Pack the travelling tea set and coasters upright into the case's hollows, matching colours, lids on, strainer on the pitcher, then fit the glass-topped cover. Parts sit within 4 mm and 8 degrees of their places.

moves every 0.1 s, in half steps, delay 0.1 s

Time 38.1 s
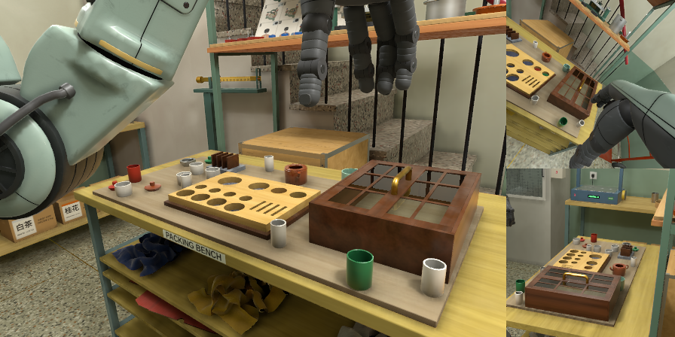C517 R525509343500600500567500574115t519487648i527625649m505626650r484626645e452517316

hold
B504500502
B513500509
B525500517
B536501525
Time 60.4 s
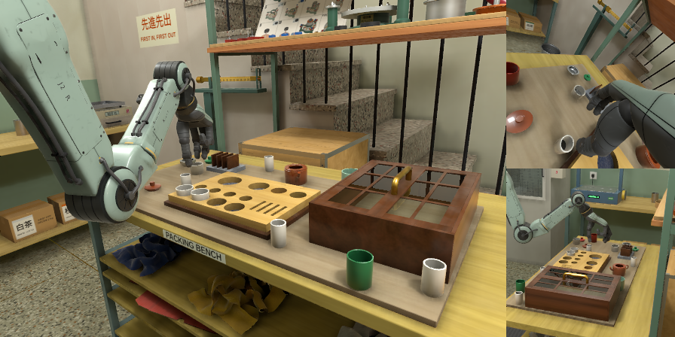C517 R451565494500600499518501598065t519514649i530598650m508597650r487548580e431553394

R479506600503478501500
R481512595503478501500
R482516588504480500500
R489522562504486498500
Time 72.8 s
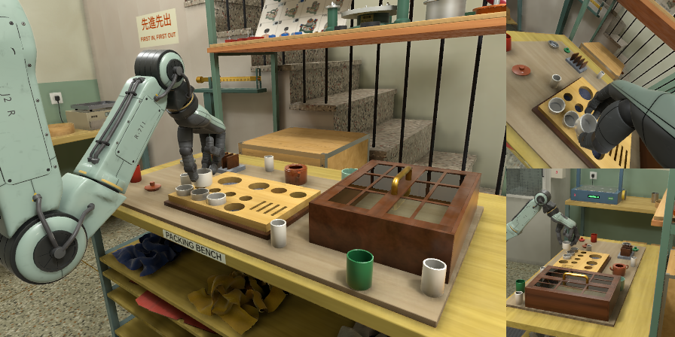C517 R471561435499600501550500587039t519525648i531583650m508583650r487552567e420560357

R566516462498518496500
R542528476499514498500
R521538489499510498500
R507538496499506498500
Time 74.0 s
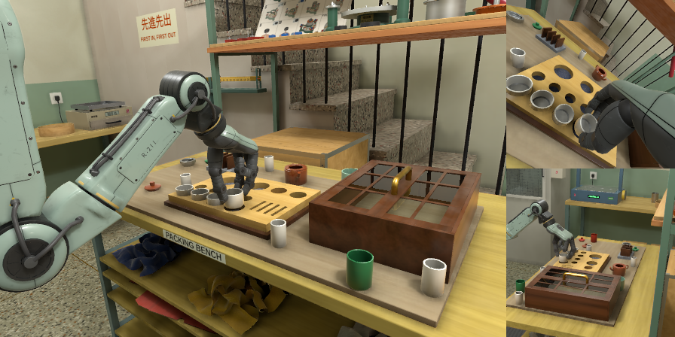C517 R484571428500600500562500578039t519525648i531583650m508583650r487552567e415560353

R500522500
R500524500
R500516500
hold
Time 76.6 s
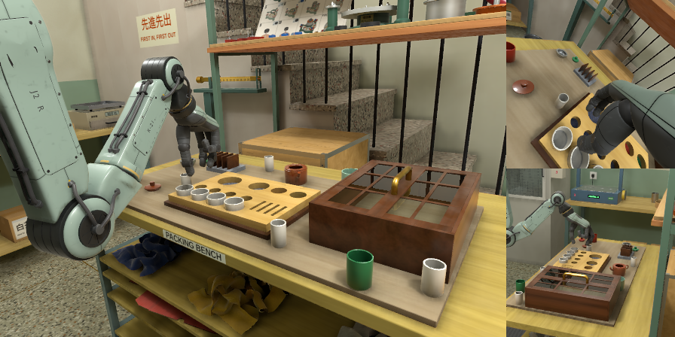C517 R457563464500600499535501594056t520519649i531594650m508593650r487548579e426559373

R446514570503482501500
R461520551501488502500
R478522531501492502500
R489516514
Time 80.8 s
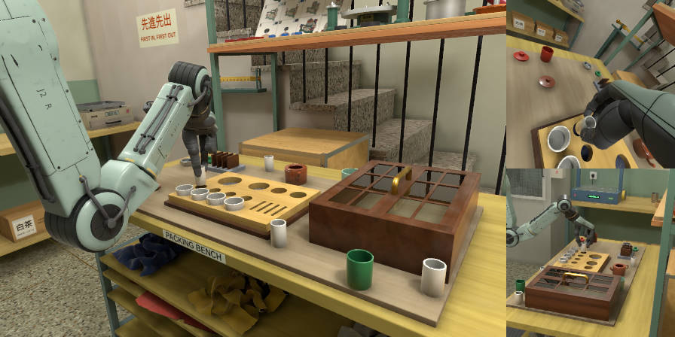C517 R459567465500600500498500600023t520534649i531576650m508576650r487552568e429558373

R500518500
R498522501
R498524501
R500516500
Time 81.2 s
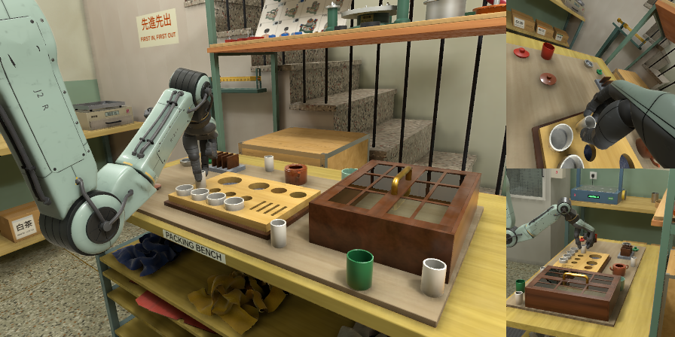C517 R459571465500600500498500600023t520534649i531576650m508576650r487552568e428559371

hold
hold
Rt500508498i499497499m500496498
R500498500t500503500i500499500m500499500
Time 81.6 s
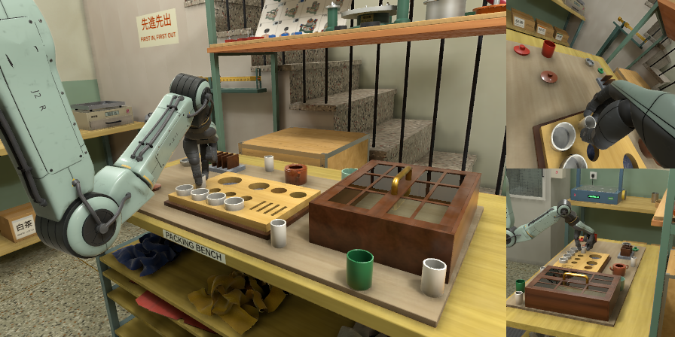C517 R459573465500600500498500600023t520534649i531576650m508576650r487552568e428559370

Rt500499500i500501500m500501500
hold
Rt500499500i500501500m500501500
R500498500i500501500m500501500
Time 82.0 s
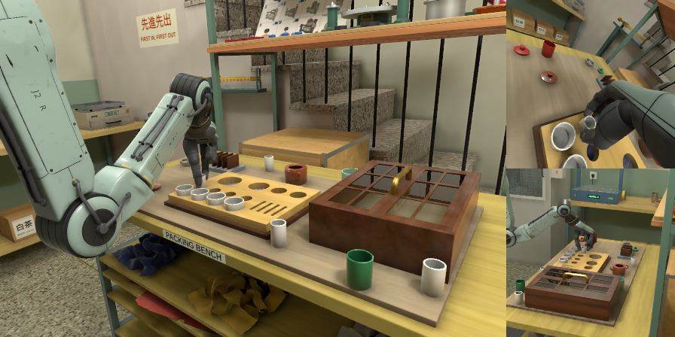C517 R459572465500600500498500600026t519532649i531577650m508577650r487552568e428559370

Rt500497500i500503500m500503500
R500496500t500494500i500507500m500508500r500499503
R500482500t500491500i500510500m500511500r500499506
R501468502t500492500i500510500m500510500r500499506
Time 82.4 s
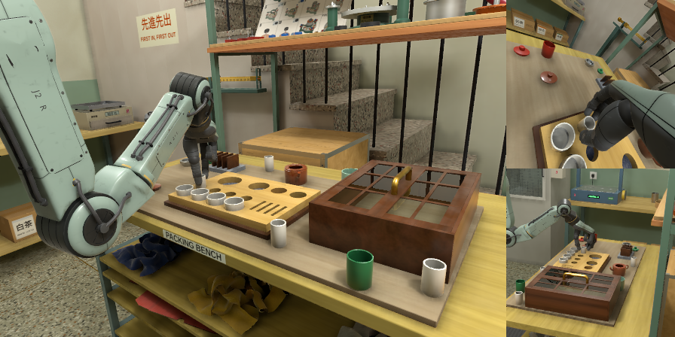C517 R459570465500600501498499600038t519527649i531584650m508584650r487551570e428559371

R511464512498502501500r500499507
R524468526498508501500t500498500r500499505
R541476546500514500500r500498505
R556486561500518500500
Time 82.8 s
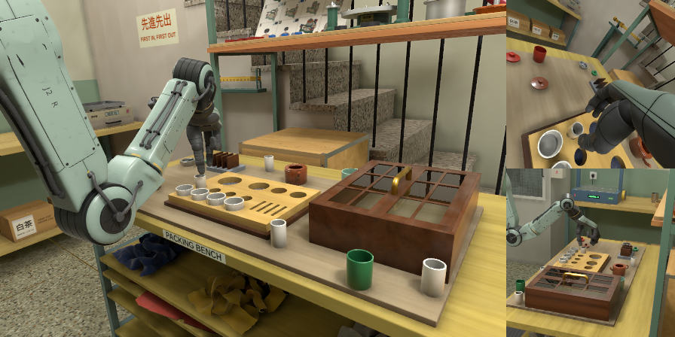C517 R464564471500600500504500600049t519522649i531590650m508590650r487549578e434557380

R564492568500520500500r500499502
R566496572500520500500
R567498574502520499500
R566500572501522497500
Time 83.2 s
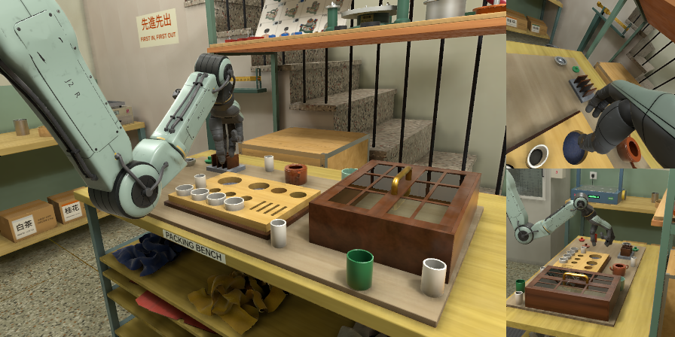C517 R479562487499600499519501598049t519522649i531590650m508590650r487548579e442551394

R566500572501522497500
R567500574502520499500
R567502574504520498500
R566506572503522496500
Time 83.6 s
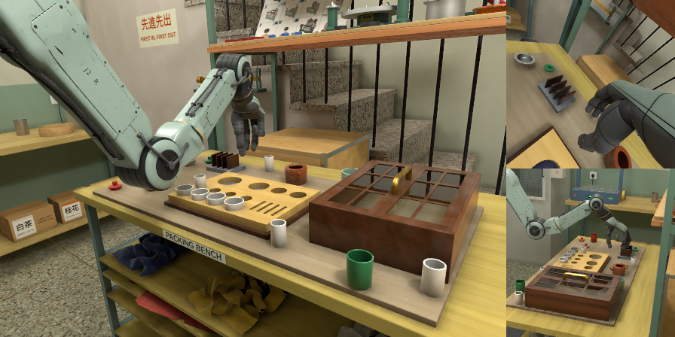C517 R494563503499600499534501594049t519522649i531590650m508590650r487548580e449543407

R561510568501520497500
R553516560502518499500
R540522543504514498500
R523524524503508496500
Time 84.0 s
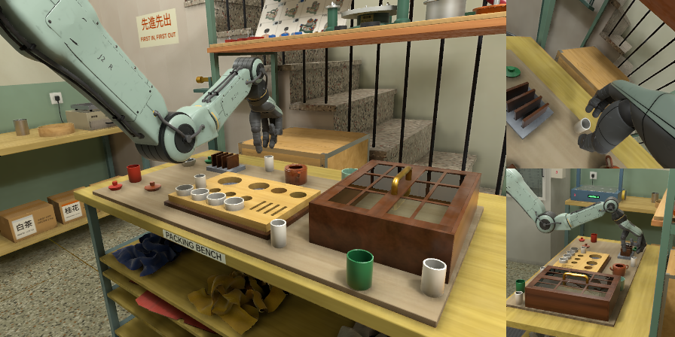C517 R505566516499600499546501589049t519522649i531590650m508590650r487548580e455534416

R509516509
hold
hold
R500510500t500503500i500498500m500498500
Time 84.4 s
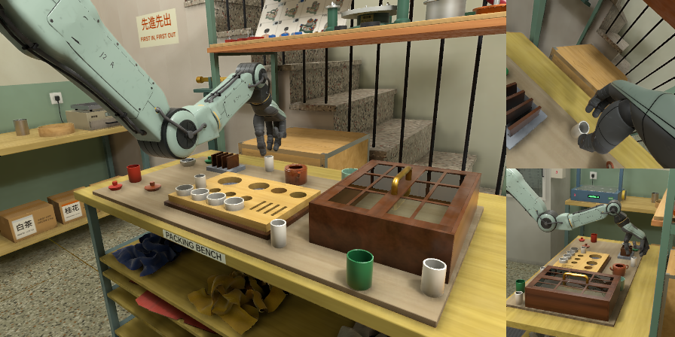C517 R507568517500600500548500588049t519522649i531590650m508590650r487548580e455534417

R501520497t500506500i500495500m500494500
R501524497
R502524499t500505500i500495500m500494500
R502522499t500504500i500495500m500494500
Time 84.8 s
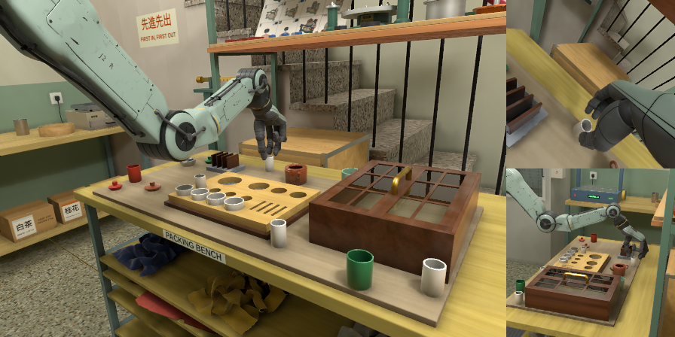C517 R507573517500600500548500588038t519528649i531585650m508584650r487548580e454535416

R500520500t500504500i500495500m500494500
R500512500t500505500i500495500m500494500
R499504498t500505500i500495500m500494500
Rt500505500i500495500m500494500
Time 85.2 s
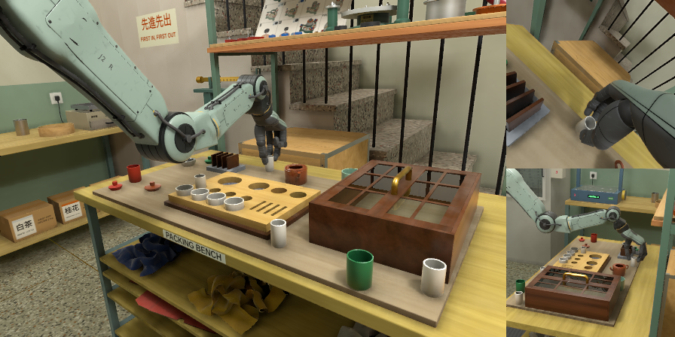C517 R507576517500600500548500588027t519533649i531579650m508577650r487548580e454535415

Rt500500499i500495500m500499500
Ri500495500m500500499
Rt500504499i500499500m500497499
Rt501509499i499499500m500495499r500500499
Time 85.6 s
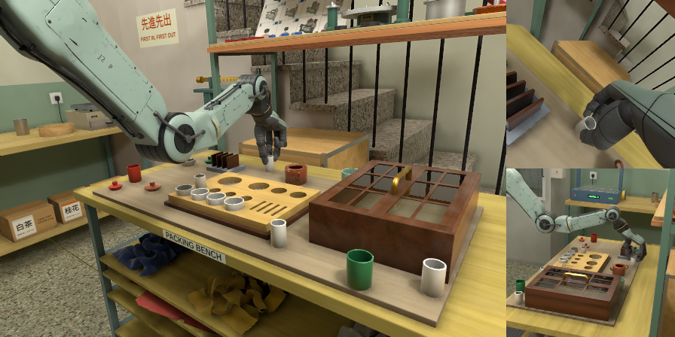C517 R507576517500600500548500588025t519532649i531575650m508576650r487548580e454535415

R500496500t501512499i499498499m500494499r500500496
R500482500t501510498m500495498
R498464496500498500500r500500496
R489450483500492500500i499496499r500500497
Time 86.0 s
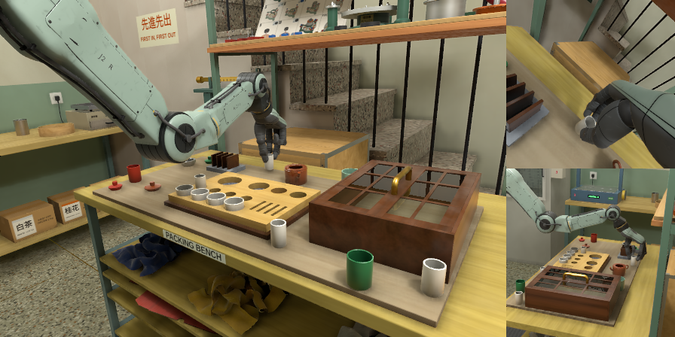C517 R507571516500600500547500588023t520534649i531576650m508576651r487549576e454535415

R479444468500486500500t500509498m500494498r500500497
R466452446498482501500r500500497
R455466429498482501500t500511497i499495498m500493497r500501497
R449482418498480501500r500501497
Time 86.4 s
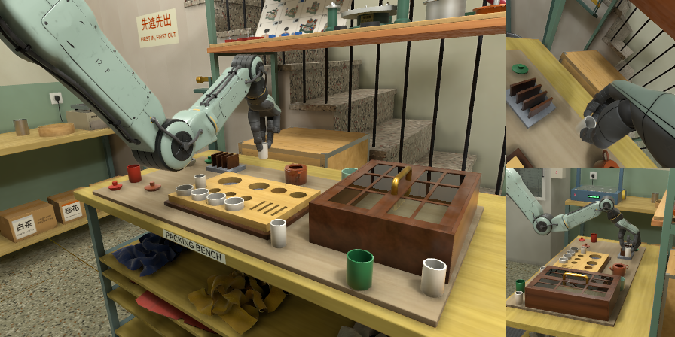C517 R500561505501600501536499593023t520534649i531576650m508576651r487549572e452540409

R447492413499480503500r500501497
R447498413499480503500r500501497
R445502414498478501500
R445504414496478502500
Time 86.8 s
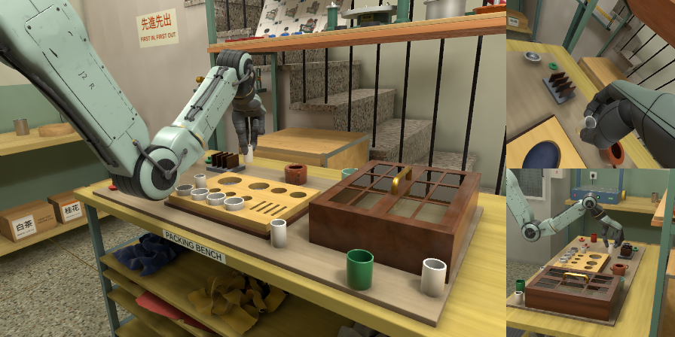C517 R488560486501600501521498598023t520534649i530575650m509575650r487550568e446550395

R445504414496480502500i500496499r499502499
R448504415498480501500
R448508414499480503500
R451514422497482504500
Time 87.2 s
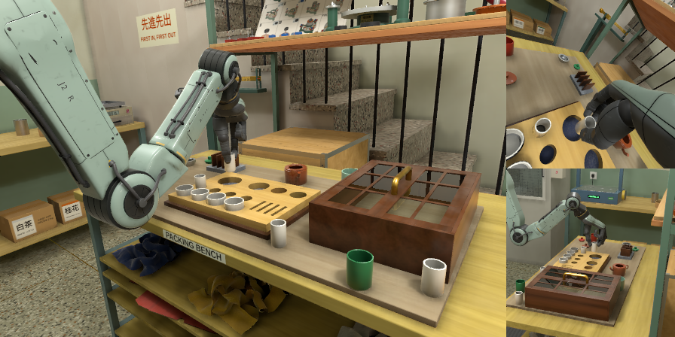C517 R476561467501600502506498600022t520534649i531575650m509575650r486552567e438556381

R458518434496484502500
R473524455498488501500
R486528478
R494518492
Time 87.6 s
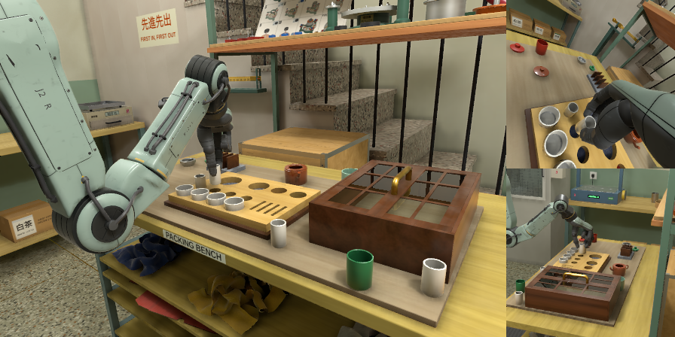C517 R470566457500600501498499600022t520534649i531575650m509575650r486552567e432558372

hold
R500500500498500501500
hold
hold
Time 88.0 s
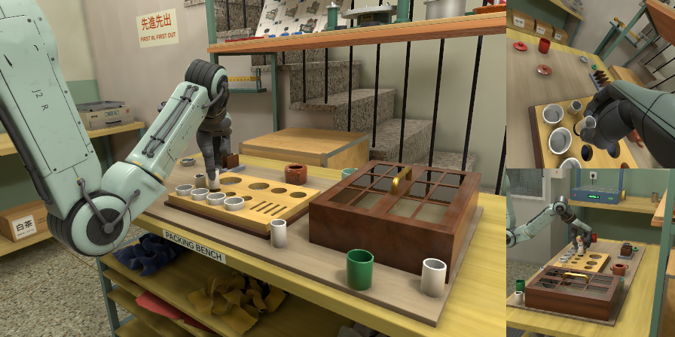C517 R470566456500600500498500600022t520534649i531575650m509575650r486552567e431558371

R501504502
R501508502
R500514500
R500518500
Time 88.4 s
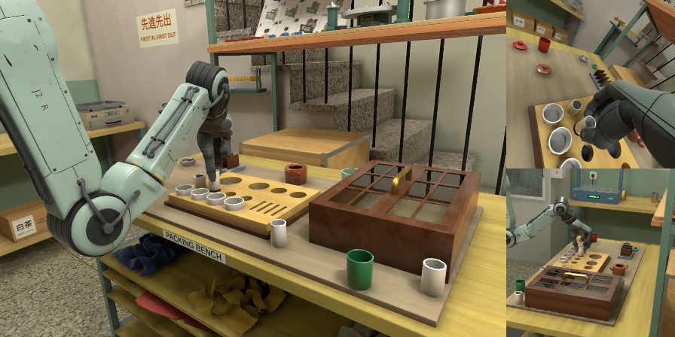C517 R470568457500600500498500600022t520534649i531575650m509575650r486552567e431559371

R500522500
R500524500
R500516500
R500504500
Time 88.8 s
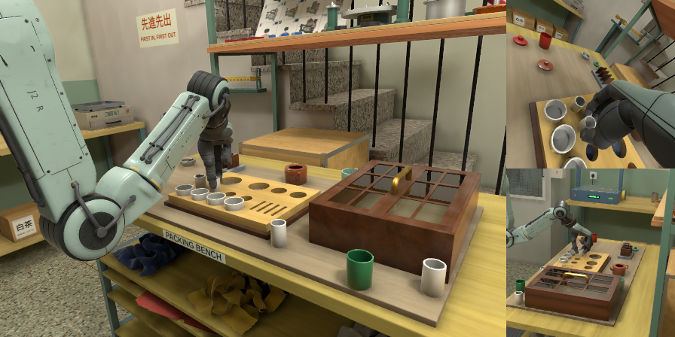C517 R470573457500600500498500600022t520534649i531575650m509575650r486552567e429559369

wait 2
Rt500509498i499497499m499495498
R500498500t500503500i500499500m500498500
Rt500499500i500501500m500501500
hold
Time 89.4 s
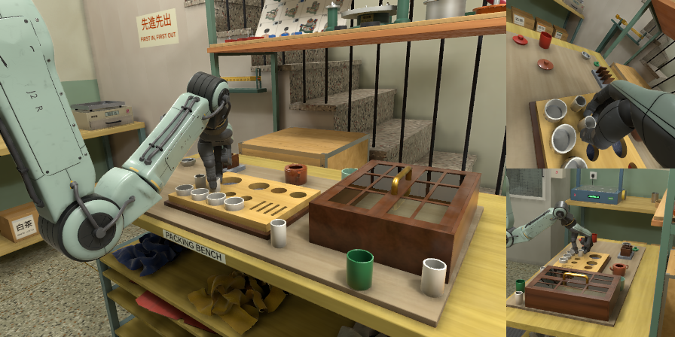C517 R470572457500600500498500600024t520533649i531576650m508576651r486552567e429559369

Rt500499500i500501500
Ri500501500m500501500
R500498500t500497500i500503500m500503500
R500496500t500494499i500507500m500509499r500498503
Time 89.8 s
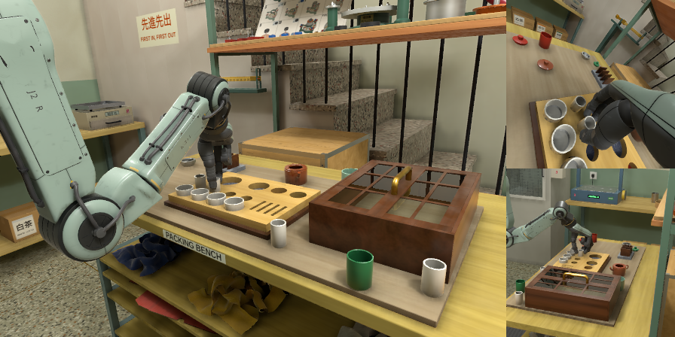C517 R470572457500600500498500600027t520531649i531577650m508577650r486552567e429559369

R500482500t500491499i500510500m500511499r501497507
R501466497t500492500i500510500m500510500r501497508
R508464485500504500500t500496500r501498508
R519468470500508500500r500499506
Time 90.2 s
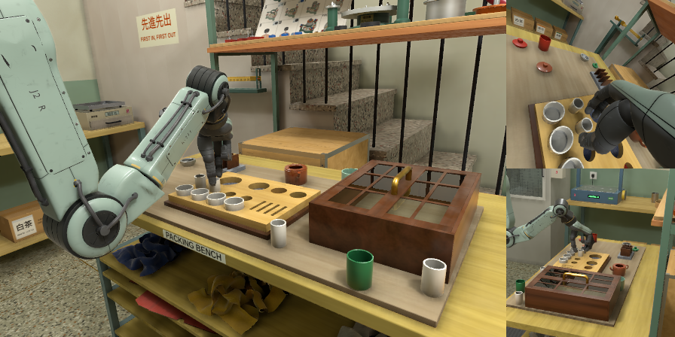C517 R470567456500600500498500600046t520523649i531588650m508589650r487549574e431559371

R534476447500512500500
R544484428500516500500i499501500
R550494418498520501500r500500501
R551498416498522501500
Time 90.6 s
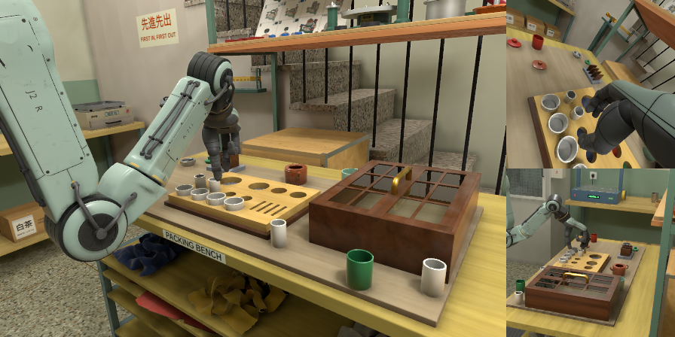C517 R478563443500600501509499600048t520523648i531590650m508590650r487548579e430559366

R553500415497522499500
R552502413497520499500
R551500416497520499500
R553502415497520499500
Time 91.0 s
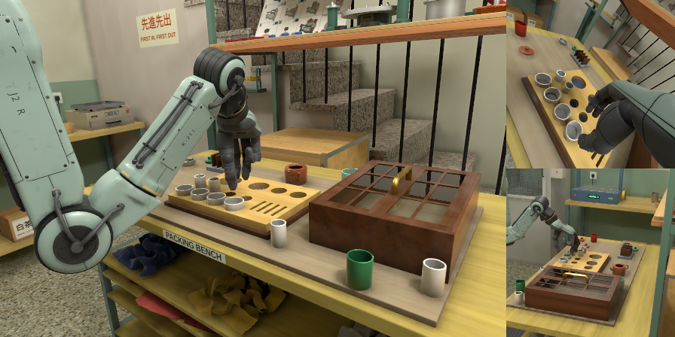C517 R490562424500600501525499597049t520522648i530590650m508590650r487548580e428560362

R553504415497520499500
R551506416497522499500
R549512419497520499500
R544518428498518501500
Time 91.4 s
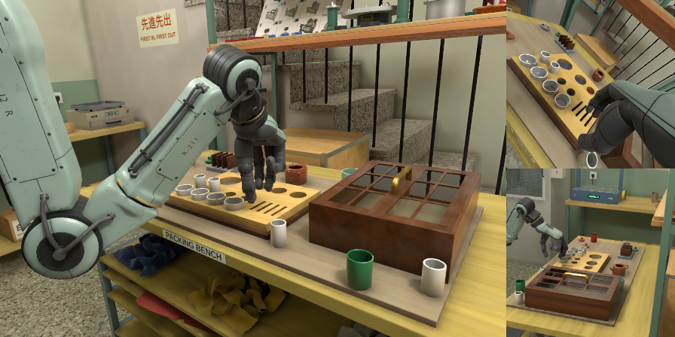C517 R501563405500600501540499592049t520522648i530590650m508590650r487548580e429560359

R533522450498514501500
R520522469497508499500
R509516487
hold
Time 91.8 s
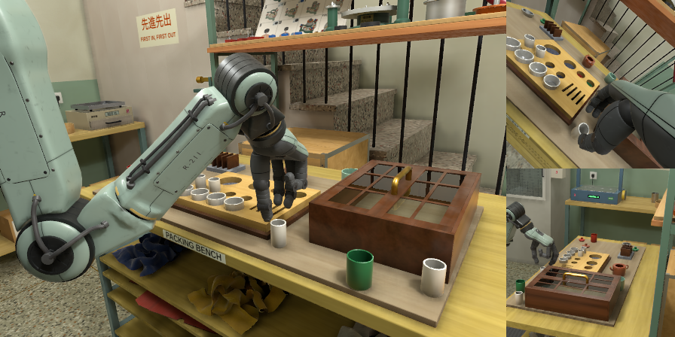C517 R507568395499600501548500588049t520522648i530590650m508590650r487548580e428560358

hold
R500500500
R500502500t500501500i500499500m500498500
R500510500t500505500i500496500m500494500
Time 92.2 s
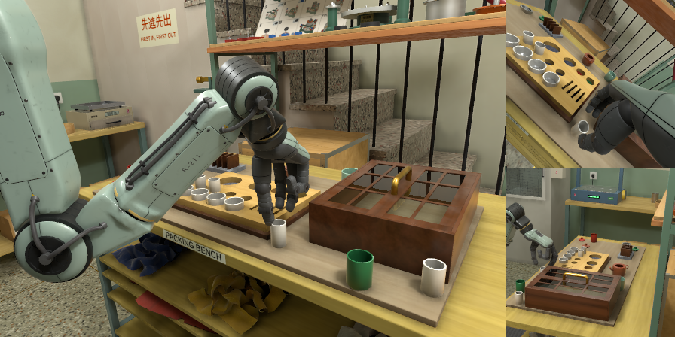C517 R507568395500600500548500588048t520523648i530590650m508589650r487548580e428560358

R500518500
R500522500i500496500m500494500
R500524500t500503500i500496500m500494500
R500522500t500503500i500496500m500494500
